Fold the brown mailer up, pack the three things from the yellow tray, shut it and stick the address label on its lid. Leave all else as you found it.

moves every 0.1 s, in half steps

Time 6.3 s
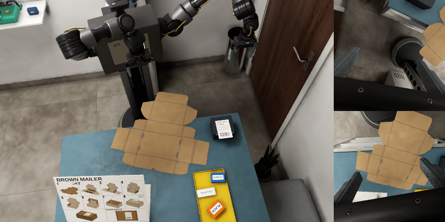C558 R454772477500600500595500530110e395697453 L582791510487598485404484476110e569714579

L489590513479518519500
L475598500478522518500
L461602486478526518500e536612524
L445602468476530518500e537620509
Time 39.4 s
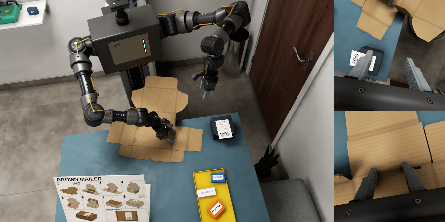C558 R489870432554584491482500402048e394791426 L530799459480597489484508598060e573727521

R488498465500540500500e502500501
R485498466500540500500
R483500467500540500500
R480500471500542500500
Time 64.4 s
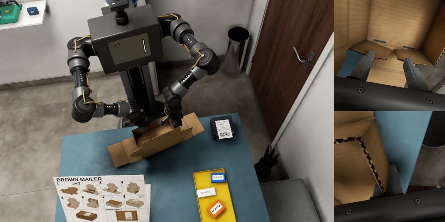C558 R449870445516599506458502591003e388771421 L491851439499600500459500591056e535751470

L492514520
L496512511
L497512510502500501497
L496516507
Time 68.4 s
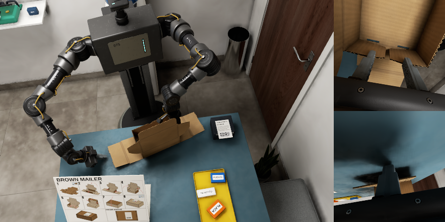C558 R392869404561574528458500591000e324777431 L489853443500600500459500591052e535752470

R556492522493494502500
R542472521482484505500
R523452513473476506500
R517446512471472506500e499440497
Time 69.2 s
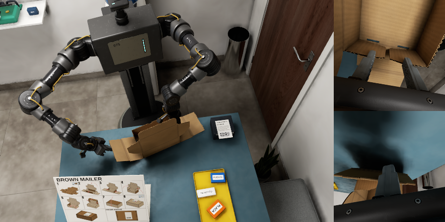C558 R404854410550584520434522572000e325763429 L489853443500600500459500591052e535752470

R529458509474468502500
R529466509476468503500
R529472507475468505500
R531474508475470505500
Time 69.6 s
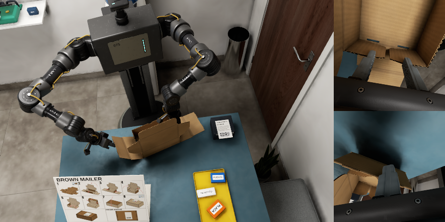C558 R409847412545588515420532551000e329757428 L489853443500600500459500591052e535752470

R533476508475470505500
R535478509477468505500
R536480511477468505500e543468488
R538480512477468507500e550462488
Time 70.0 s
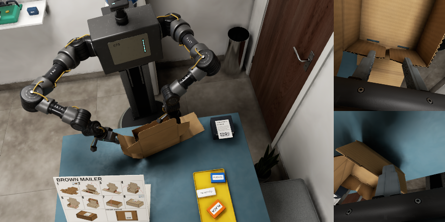C558 R416842414539592509411535528000e336751426 L489853443500600500459500591052e535752470

R540482513479468508500
R542484513479466506500
R544486514479466506500
R543488516479466506500
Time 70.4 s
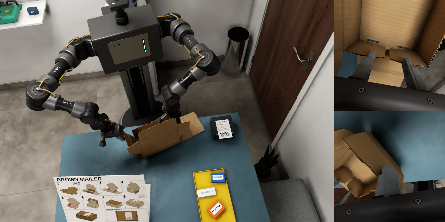C558 R422839416534594504406534505000e345745424 L489853443500600500459500591052e535752470

R545492518481466509500
R545494518482466509500
R544496520482466509500
R544496520481466509500
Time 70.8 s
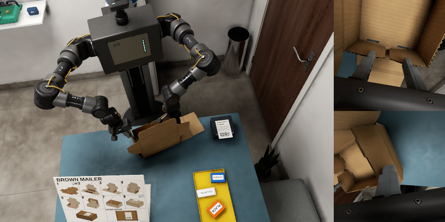C558 R432837420528596498407527476000e358741423 L489853443500600500459500591052e535752470

R535496515485474508500
R521498507492486504500
hold
hold
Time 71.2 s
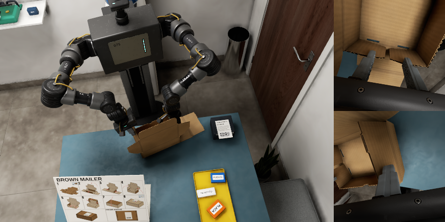C558 R436836422525597494409522463000e365739423 L490853443500600500459500591052e535752470

R501502498500500500500
hold
R503502499500500500540
R508514500498492499540
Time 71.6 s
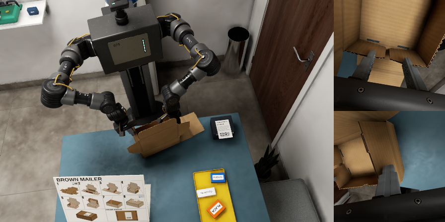C558 R436837422526597494410522463000e365739423 L489853443500600500459500591052e535752470

R512528502494484500540e522514496
R513540500494484500540e523522495
R509546497498492499540e517530493
R507550498501498498540
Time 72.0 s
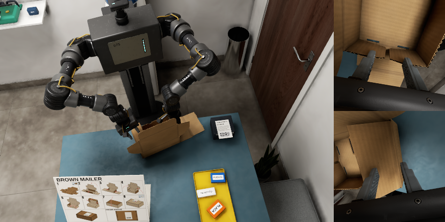C558 R438843423526596493413521455049e368742422 L489853443500600500459500591052e535752470

R507548498501500498529
R514544502501500498500
R520540508500500500485
R517538512498500506500
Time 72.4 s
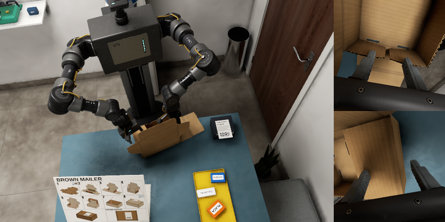C558 R440851423528596494413522455078e370749420 L489853443500600500459500591052e535752470

R508540513494502513477
R497542510492504520500
R492544504488506526489
R491542495490504524500
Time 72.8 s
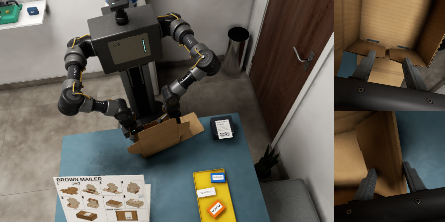C558 R440857425518598489411512456050e382752421 L489853443500600500459500591052e535752470

R491544495493502517490e541542502
R488546492496502511493e513550498
R489546495499500504493e497544497
R486532491499500502495
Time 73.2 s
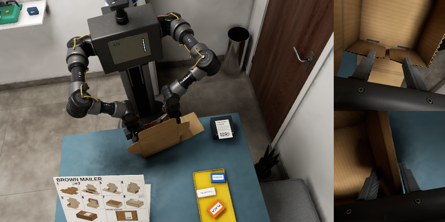C558 R439865424508598484409500458039e387760421 L489853443500600500459500591052e535752470

R486512491500500500485
R490500493
R490500493499500502483
R490502493
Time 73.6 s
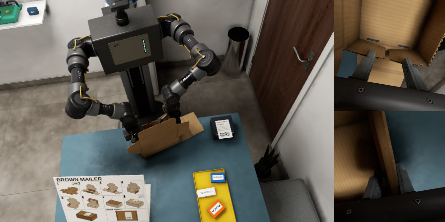C558 R437867424508598485409501458024e385761421 L489853444499600500458500591052e535752470

R494502494499500502500
hold
R495502496499500504490
R495502496499500504490
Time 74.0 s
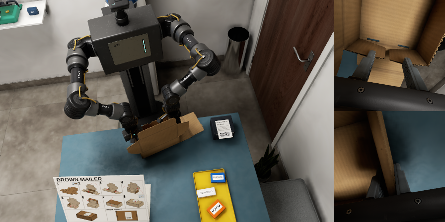C558 R436867423509598485409501458019e384760420 L489853444500600500459500591052e535752470

R499502497499500502492
R501502498499500502493
R504500499499500502495
R504500499499500502495
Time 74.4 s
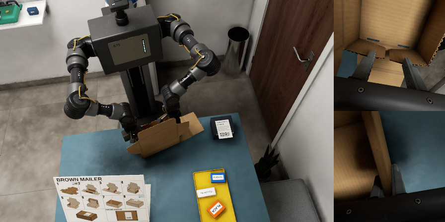C558 R435867423508598484409500458009e384760421 L489853444500600500459500591052e535752470

R506500500500500500495
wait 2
R506504500500500500508
R506508500
R506510500
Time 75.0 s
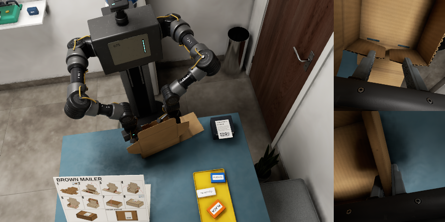C558 R435867423507598484409500458010e385760421 L489853444500600500459500591052e535752470

R506514500
R504514499
R504516499
hold
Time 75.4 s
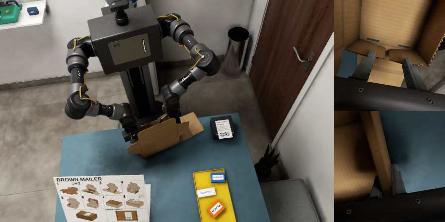C558 R435869423507598484409500458010e385762420 L489853444500600500459500591052e535752470

hold
hold
hold
R504506499500500500490 L499506502
L499492502
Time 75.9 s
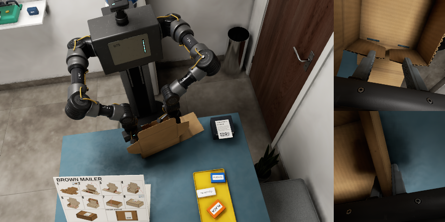C558 R435869423507598484409500458010e385762421 L489852444500600500459500591053e535752470

L499480502
L502468501499500502460
L517472514494500513460
R502504501 L533484527488498526460
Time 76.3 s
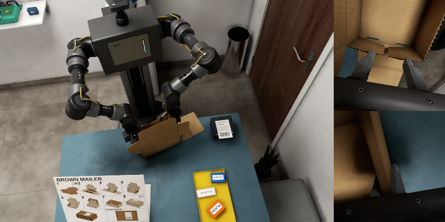C558 R436870423507598484409500458009e385762421 L489848444499600500459499591054e539749472

R502504501500500500500 L547492536485498535460e629514589
L553496540484500537464
L560506548485500533500
L567522559487500529500
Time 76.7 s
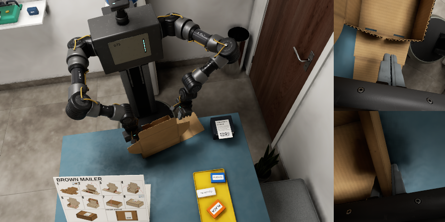C558 R436870423507598484409500458009e385762420 L500847453475596489458499591000e564754491

L573528561487500527500
L576532564487500527500
L576530564487500527500
L576530564487500527500e554538649
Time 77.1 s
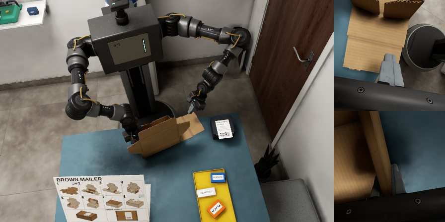C558 R436870423508598484409500458009e385762420 L513852463460590482458500591000e581764520

L577530562487500527500e537530642
L574534559490500526500e523526620
L548556540492500520500e509532564
L518584516493500515500
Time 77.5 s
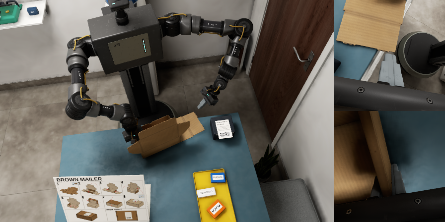C558 R436870423507598484409500458009e385762420 L528860476444578474458500591000e587770543

L498600499495500509500
L490596493498500508500
L467562484498500506500
L446522477
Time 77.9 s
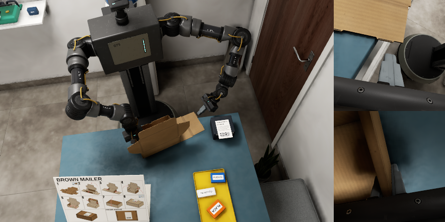C558 R436870423507598484409500458009e385762420 L526877475439574473459499591000e584780536

L457470478499498496500
L478434489501500490500
L492424491497510484500e508450502
L491432489490520480500e502452486
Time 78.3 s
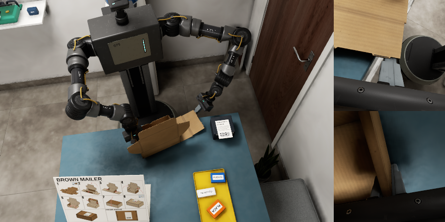C558 R436870423507598484409500458009e385762420 L520868472442577473460502592000e585776535

L487444481484528478500
L484448478484530478500
L482450476484530478500
L481452475484530476500
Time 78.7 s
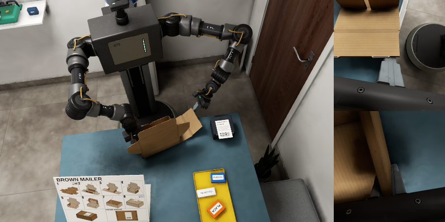C558 R436870423507598484409500459009e385762421 L518857469449582475479517596000e584768530

L479454473484530476500
L480454471484532476500
L480462471484532478500
L480470471486532479500
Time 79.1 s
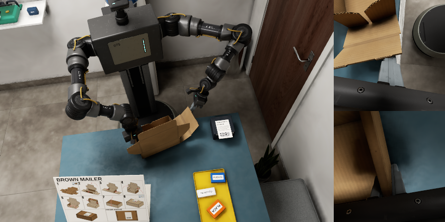C558 R436870423507598484409500459009e385762420 L514850465456587476500527596000e582762522

L478474470488532477500
L479474468488532477500e471458439
L475476471488532477500e469460440
L472476475488532477500
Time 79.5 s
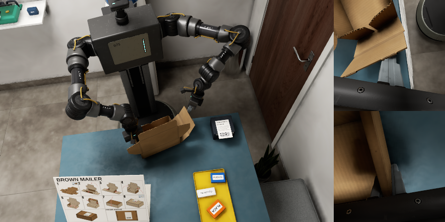C558 R436870423507598484409500459009e385762421 L510844459465591476527534590000e577755511

L467480477490532478500
L465482477490532480500
L462482475491534481500
L462482475492534479500
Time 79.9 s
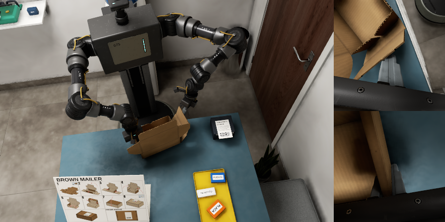C558 R436870423507598484409500459009e385762421 L503840454473593477551534579000e570749500

L461486477492532479500
L460490479492532479500
L458494481494534479500
L456494480494534479500e434470444
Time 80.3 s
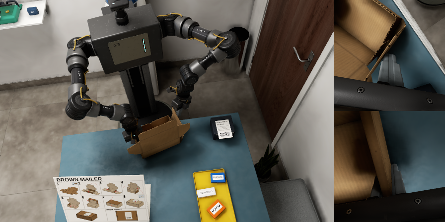C558 R436870423507598484409500458009e385762421 L496838450481596477572529564000e559744489

L456494480494534479500e433472447
L460494481495532482500e437476455
L473496487497522489500e458486472
hold
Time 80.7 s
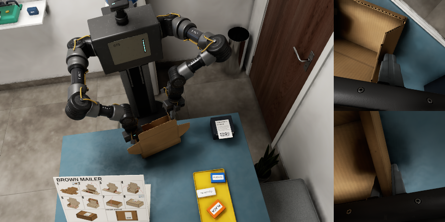C558 R436870423508598484409500458009e385762420 L488837447488597478586521546000e547740480

hold
hold
hold
hold
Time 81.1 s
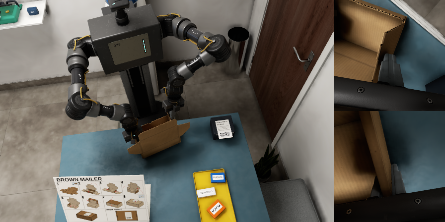C558 R436870423507598484409500458009e385762420 L488837447488597478586521546000e547740480

hold
L494516494497508497540
L490530491495516494540
L490542491497516497540
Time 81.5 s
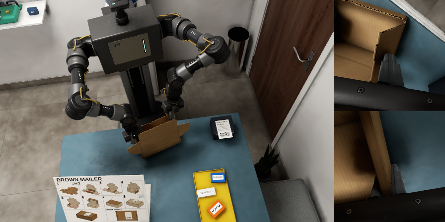C558 R436870423507598484409500458009e385762420 L487838446489597477588521543000e545741478

L496544492498508499540
L500548494497502501540
L497548495497500501540
L488544490499500502535
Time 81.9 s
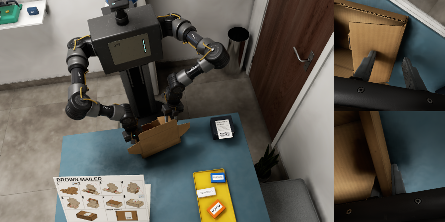C558 R436870423507598484409500458009e385762420 L487848445488596476590521537057e546749476

L480540490500500500505
L478538497504498495500
L484540505506496487479
L495540509510496480500e430506461
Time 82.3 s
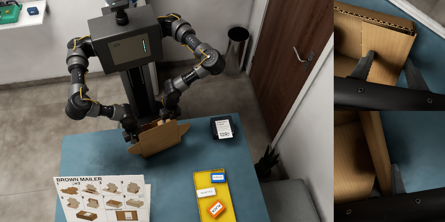C558 R436870423507598484409500458009e385762420 L483855444491597477590518539055e540755472

L504542508512496474491e424504462
L511542505510496476500e433516466
L511542505508496482490
L515544505505498491493
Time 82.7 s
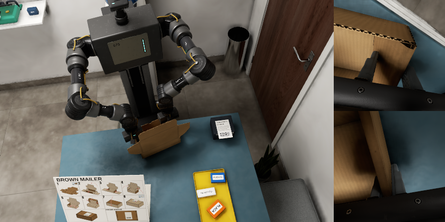C558 R436870423507598484409500458009e385762420 L484862446506598484591501542037e528757466

L515542507503500497494
L515526505501500498500
L513508504499500497486
L513502504
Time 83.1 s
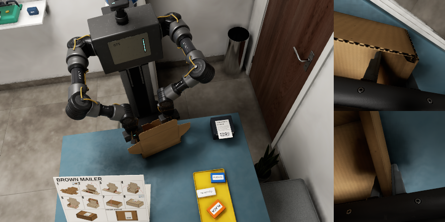C558 R436870423508598484409500458009e385762421 L486868447507599484591500542029e528761465

L513502504501500498500
hold
L510504503503500497490
L510504503
